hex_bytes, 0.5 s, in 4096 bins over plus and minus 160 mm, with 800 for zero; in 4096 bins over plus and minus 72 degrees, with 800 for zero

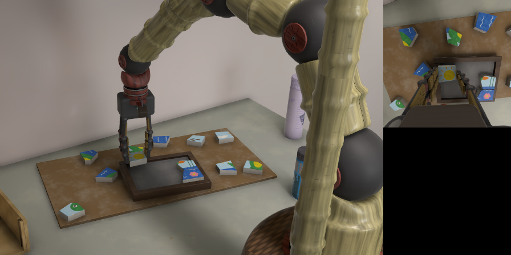R -125 770 1300, 0 100 1, 94 0 34, 49. Camera 851, 2 47 88, 100 -4 0

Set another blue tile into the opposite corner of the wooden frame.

8027FB838800800800AC5
